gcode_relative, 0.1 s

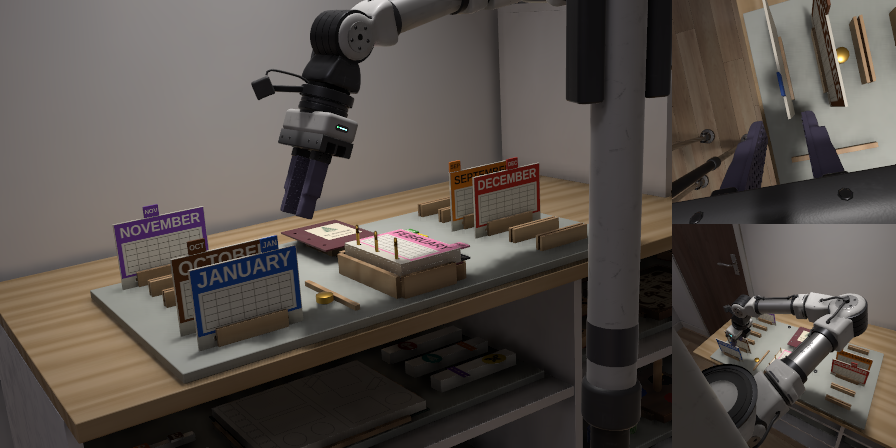R 431 422 170, -15 37 -92, 94 35 -2, 33. Base. Camera -604 544 418, 95 -16 -26, -18 -98 -8

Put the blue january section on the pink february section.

G91 G1 X-1.3 Y0.9 Z-1.2
